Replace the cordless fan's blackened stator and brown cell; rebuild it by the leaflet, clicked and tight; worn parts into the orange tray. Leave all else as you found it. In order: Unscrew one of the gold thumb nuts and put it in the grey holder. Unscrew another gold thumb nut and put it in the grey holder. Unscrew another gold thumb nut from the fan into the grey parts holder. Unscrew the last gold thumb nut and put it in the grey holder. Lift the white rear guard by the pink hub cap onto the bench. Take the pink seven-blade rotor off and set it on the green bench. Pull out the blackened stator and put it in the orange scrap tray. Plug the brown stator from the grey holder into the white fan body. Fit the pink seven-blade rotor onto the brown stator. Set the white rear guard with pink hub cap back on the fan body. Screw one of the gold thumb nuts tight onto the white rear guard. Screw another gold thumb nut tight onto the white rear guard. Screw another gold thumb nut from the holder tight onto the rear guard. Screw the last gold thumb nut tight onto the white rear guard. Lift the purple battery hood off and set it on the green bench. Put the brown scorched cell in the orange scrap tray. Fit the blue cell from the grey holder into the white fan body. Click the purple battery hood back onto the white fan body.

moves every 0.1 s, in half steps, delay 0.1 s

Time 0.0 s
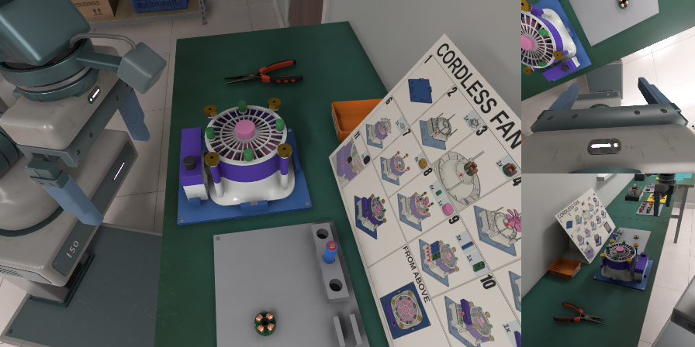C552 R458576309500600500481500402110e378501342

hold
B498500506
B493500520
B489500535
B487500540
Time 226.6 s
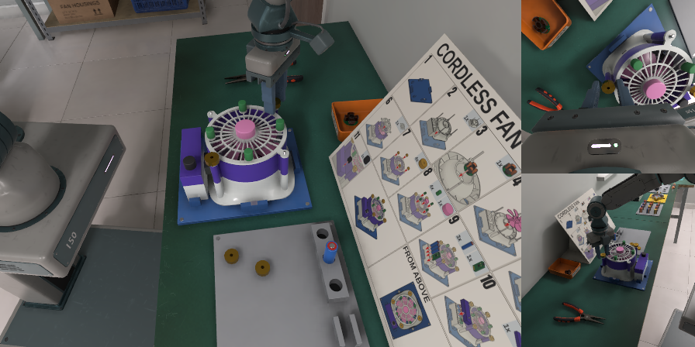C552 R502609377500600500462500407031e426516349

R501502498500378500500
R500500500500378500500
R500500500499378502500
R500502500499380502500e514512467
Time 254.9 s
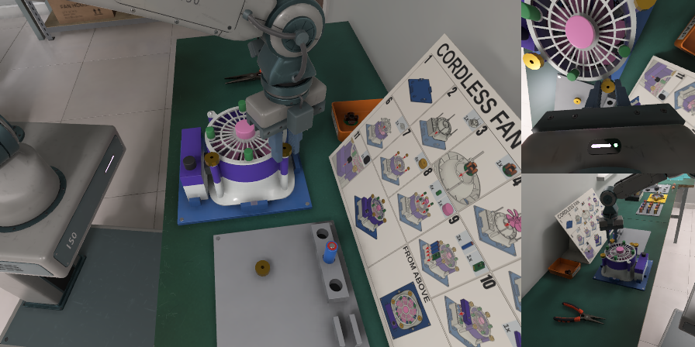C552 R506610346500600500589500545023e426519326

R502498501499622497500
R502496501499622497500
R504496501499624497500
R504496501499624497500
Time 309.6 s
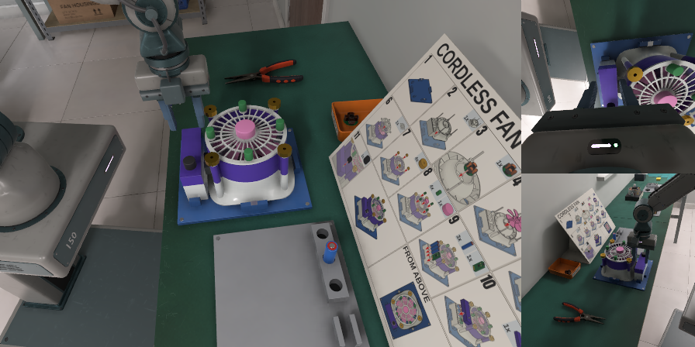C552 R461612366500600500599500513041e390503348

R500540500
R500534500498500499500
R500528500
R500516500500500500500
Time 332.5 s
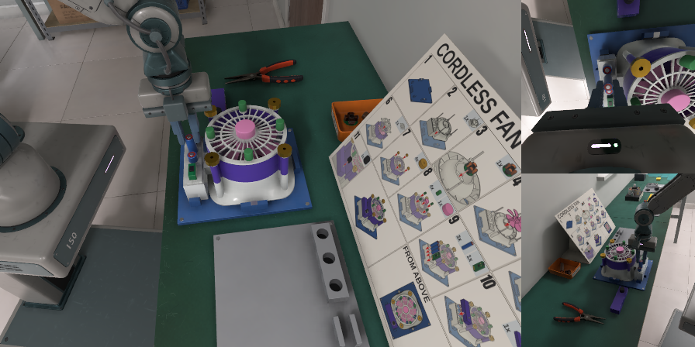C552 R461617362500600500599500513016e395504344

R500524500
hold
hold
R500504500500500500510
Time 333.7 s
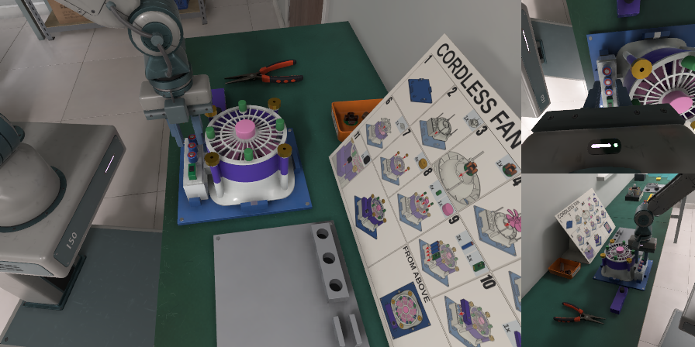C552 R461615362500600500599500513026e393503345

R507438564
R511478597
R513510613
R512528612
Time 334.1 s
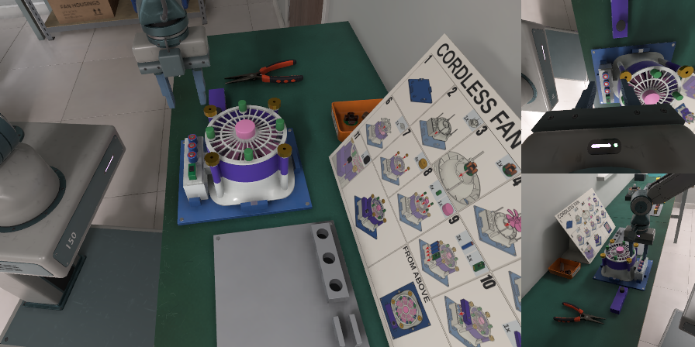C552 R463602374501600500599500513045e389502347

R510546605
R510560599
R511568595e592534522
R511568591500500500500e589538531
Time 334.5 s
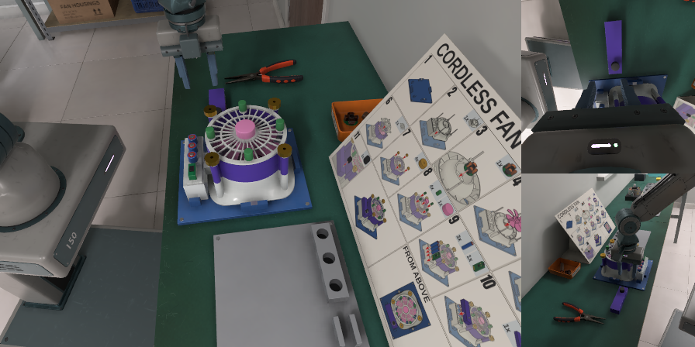C552 R465610397500600500599500513045e405506350

R510564582
R506554568
R504532537
R502510511
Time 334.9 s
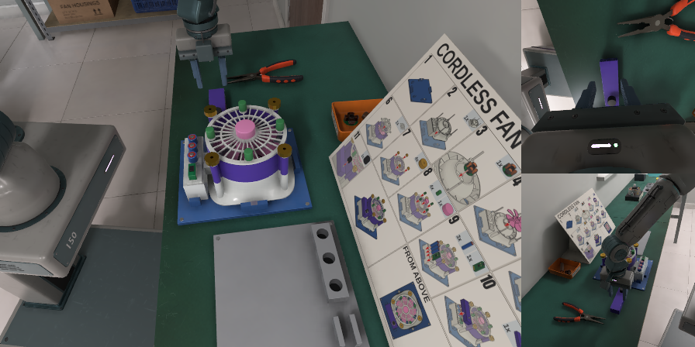C552 R466624414499600500599501513045e421514358

R500498500
hold
R500504500
R501522498
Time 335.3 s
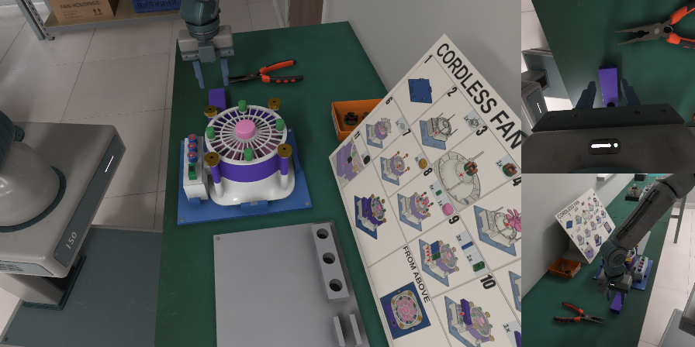C552 R466625416500600500599500513045e422515359

R500542500
R500550500
R500544500
R501526498
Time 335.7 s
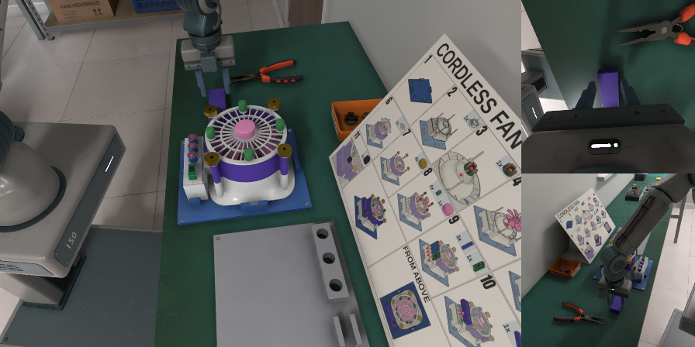C552 R466632416500600500599500513045e426518361

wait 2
R500498500500500500460
R500500500500500500460
R500500500500500500460
hold
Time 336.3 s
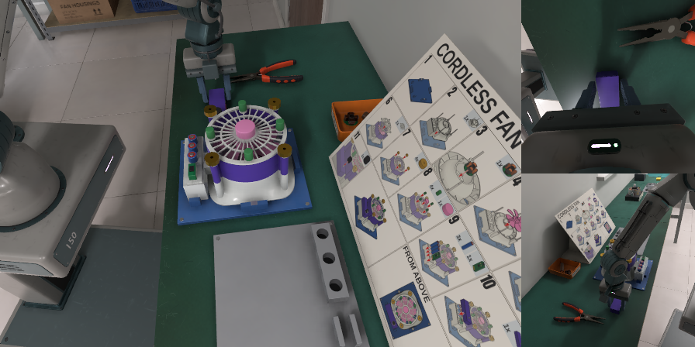C552 R466635416500600500599500513045e427519361

hold
R500498500500500500462
hold
hold
R500500500
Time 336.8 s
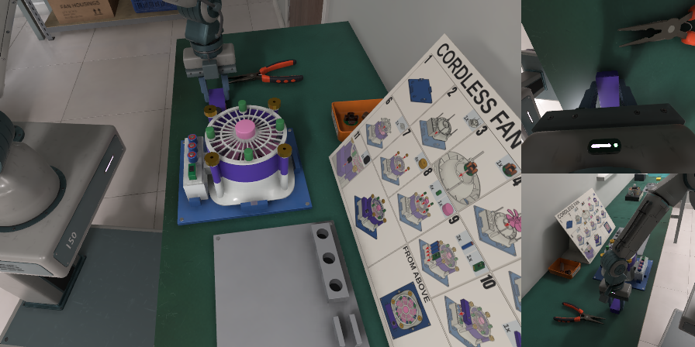C552 R466635416500600500599500513037e427519361

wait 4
R499462497
R499424491
R496398475
R494394462
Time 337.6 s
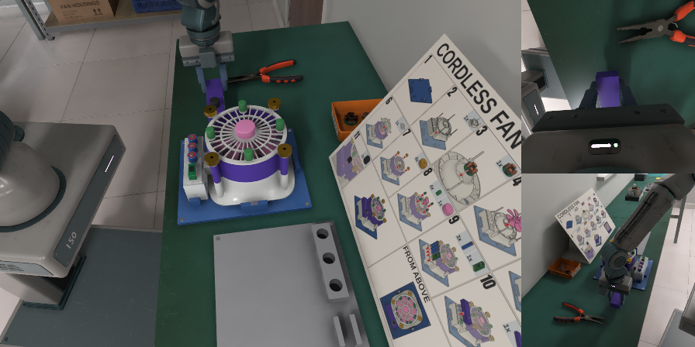C552 R466625415500600500599500513037e423516359

R494392451
R493398442
R490420425
R487446404
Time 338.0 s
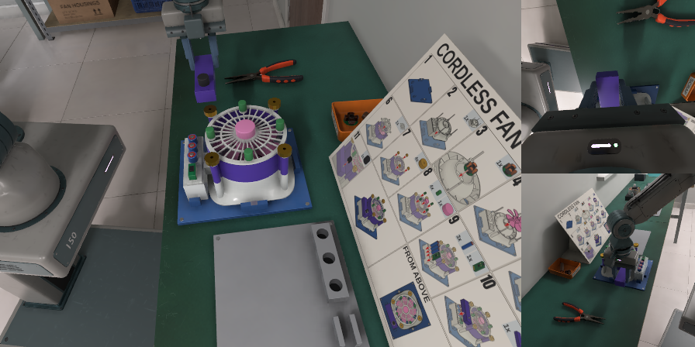C552 R465603404500600500599500513037e407507352

R486474389
R485492385500500500500
R486502383
R486510389
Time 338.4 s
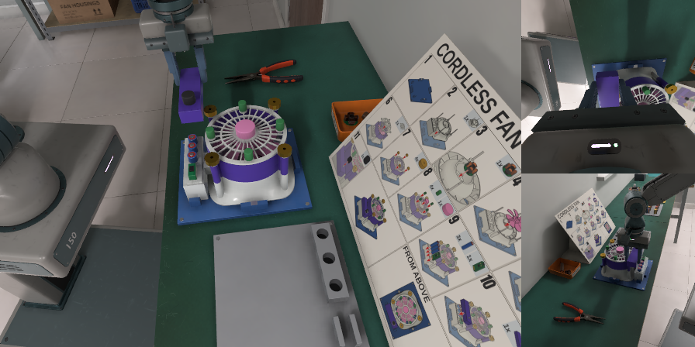C552 R463599380500600500599500513037e391503348

R491534423
R495560460
R499570485
R499562496
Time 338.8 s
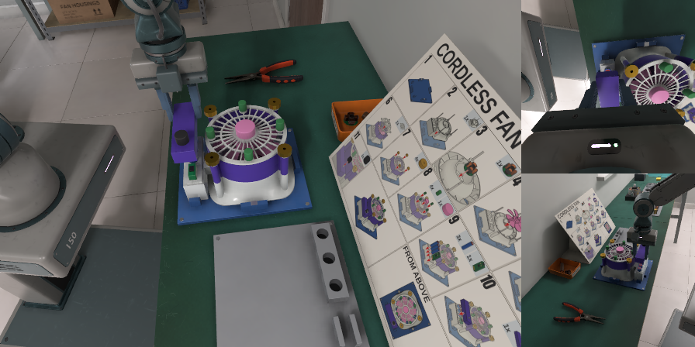C552 R461608366500600500599500513037e387502346

R500538500500500500500
hold
hold
hold
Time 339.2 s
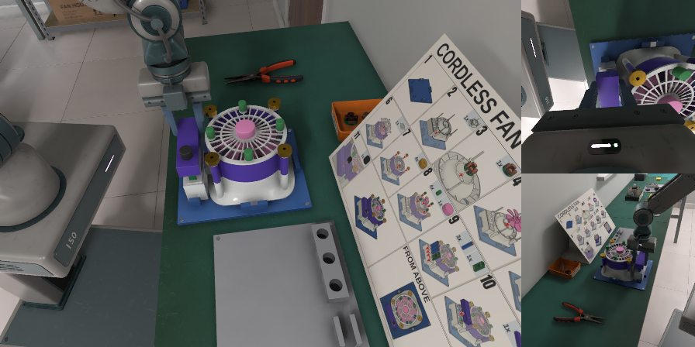C552 R461614366500600500599500513037e393503345

R500518500
R501536498
R503538499
R500524500
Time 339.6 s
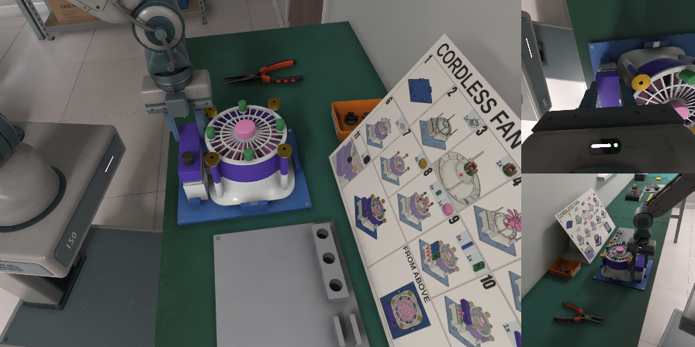C552 R461619366500600500599500513037e396504344

hold
R500502500
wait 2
R500506500
R500512500
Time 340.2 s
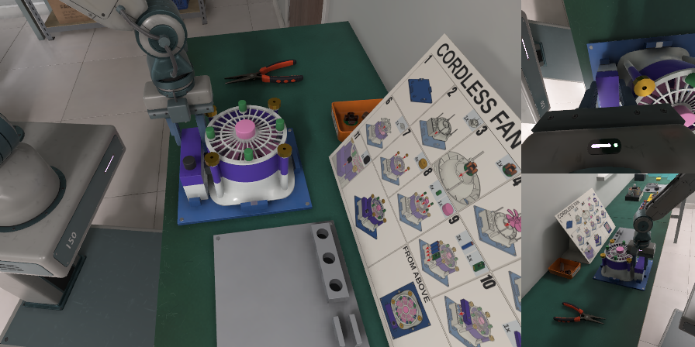C552 R461621366500600500599500513037e398504344

R500516500
R500520500
R501520498
hold
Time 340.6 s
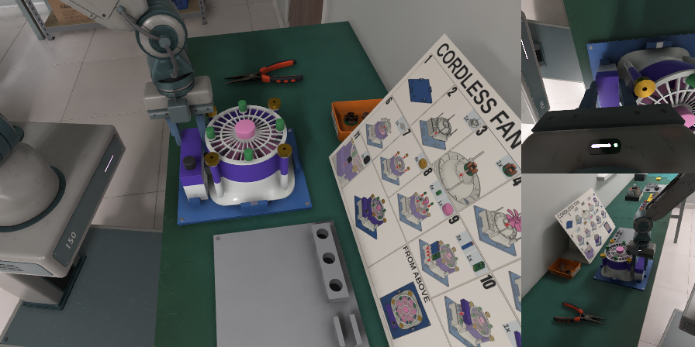C552 R461621366500600499599500513037e399504344

hold
R500512500
R500506500
R500500500
R500496500
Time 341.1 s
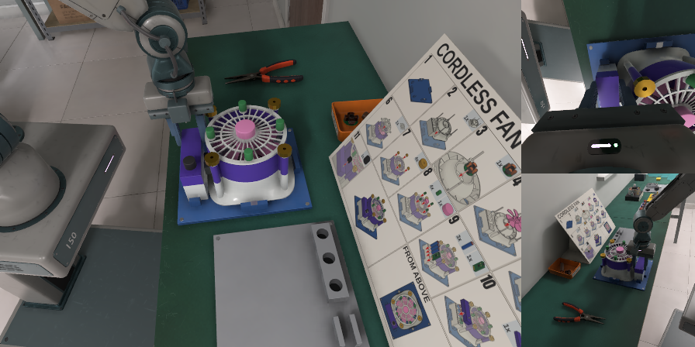C552 R461621366500600500599500513037e398504344

hold
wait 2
R500500500500500500510
R500500500500500500505
hold
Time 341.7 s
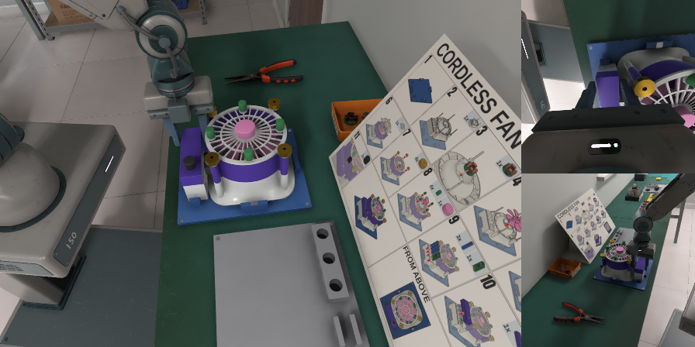C552 R461621366500600500599500513047e398504344

hold
R498494499
R500468500
R500436500
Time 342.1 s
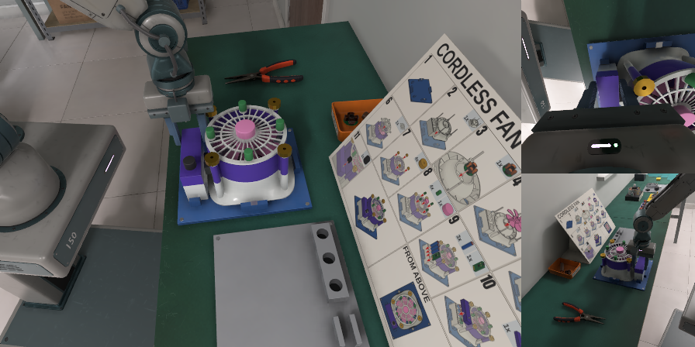C552 R461620366500600500599500513042e398504344

R496410499502500501500
R492400497502500501528
R474402491
R456410487
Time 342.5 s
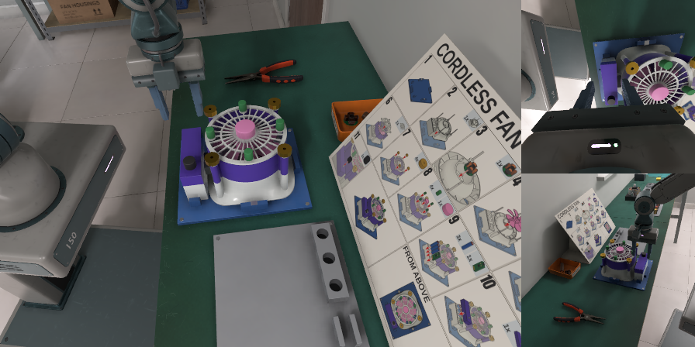C552 R460601365500600500599500513066e385502347

R450424485
R458440485
R475468491
R491490497
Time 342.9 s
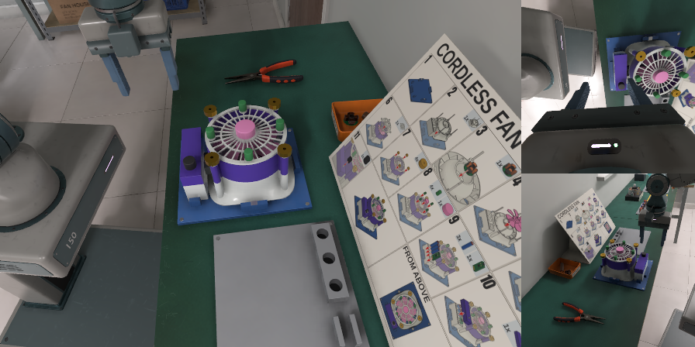C552 R451586362500600500599500513070e368502352

hold
hold
hold
hold
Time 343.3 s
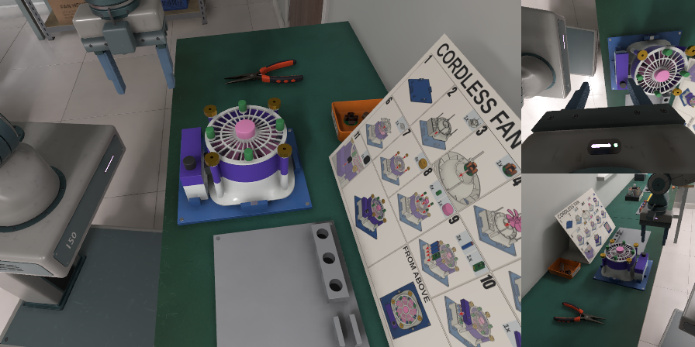C552 R450586362500600500599500513070e366502352

hold
hold
hold
hold
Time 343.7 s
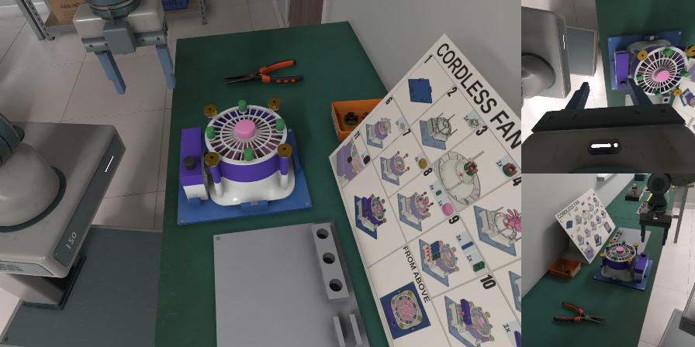C552 R450586362500600500599500513070e366502352

hold
hold
hold
hold
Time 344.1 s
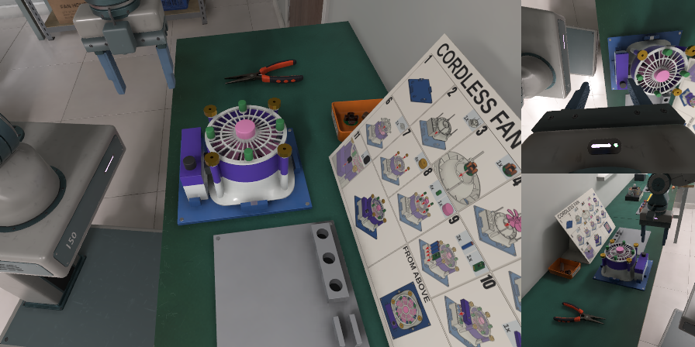C552 R450586362500600500599500513070e366502352

done
